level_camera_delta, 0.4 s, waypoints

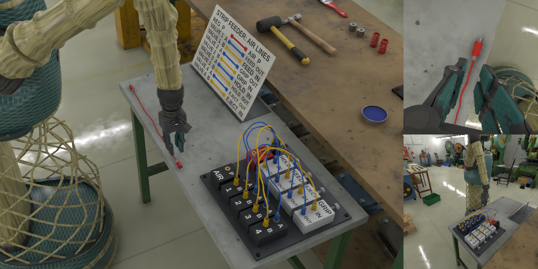R -89 1247 1263, 2 100 -3, -90 0 -43, 23. Base. Camera 2052, 0 69 73, 100 0 0

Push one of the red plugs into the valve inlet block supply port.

R506545488500499500500 B500500500
